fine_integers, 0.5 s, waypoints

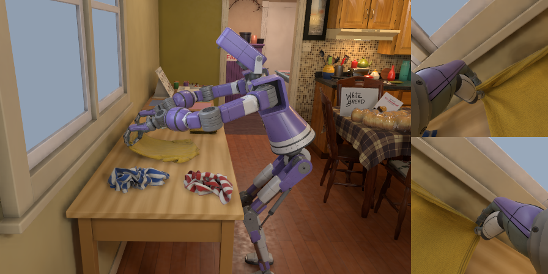R 738 -139 890, 39 0 -92, 92 0 39, 0, tips 17 42 122, 21 58 125, 4 57 125, -13 52 121. L 738 149 890, 39 0 -92, -92 0 -39, 1, tips 15 -40 123, 20 -56 125, 4 -56 125, -12 -51 122. Base. Camera 394 1794 1450, -2 -95 -30, -100 1 2
73843,-13863,89031,19928,20017,4091,34,1674,4215,12228,2113,5768,12529,402,5729,12480,-1276,5244,12144,73805,14880,89031,-20032,19998,-4069,112,1489,-3976,12273,2020,-5556,12491,445,-5620,12487,-1247,-5137,12193,0,0,0

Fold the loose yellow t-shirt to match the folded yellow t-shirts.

76119,-13932,86276,19868,19952,4196,0,1709,5210,11851,2087,4908,12212,444,5353,12290,-1277,5238,12145,76131,14966,86313,-19920,19895,-4241,0,1656,-5201,11815,2012,-4778,12207,424,-5214,12309,-1249,-5178,12194,-7,15,0
